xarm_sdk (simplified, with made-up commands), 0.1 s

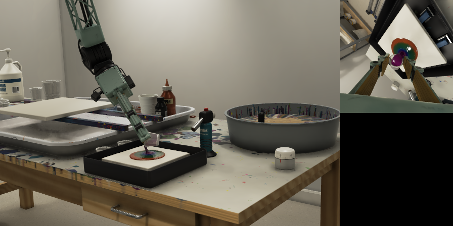R 734 -363 890, -4 -65 -76, 75 48 -45, 51. Base. Camera -361 -1372 1236, 76 62 -18, 63 -78 -4
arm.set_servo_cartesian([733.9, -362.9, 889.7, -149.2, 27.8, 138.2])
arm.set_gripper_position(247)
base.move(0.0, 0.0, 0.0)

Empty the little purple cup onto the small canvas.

arm.set_servo_cartesian([732.2, -357.3, 889.6, -147.8, 38.1, 131.5])
arm.set_gripper_position(235)
